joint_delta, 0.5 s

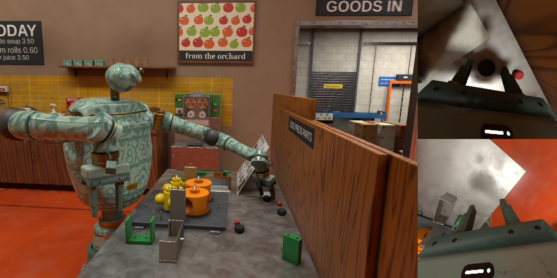R joints 113 56 -108 80 -115 109 2, 521 -404 1100, 0 -1 -100, -25 -97 1, 54. L joints 73 40 -80 49 -147 89 62, 590 479 891, 8 34 -94, 96 -26 -1, 63. Torso joints 374. Base. Camera 1160 -867 1418, -56 81 -17, 82 57 2

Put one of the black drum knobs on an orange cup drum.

R500500500500500500500500 L492490504481503485501460 B500500500
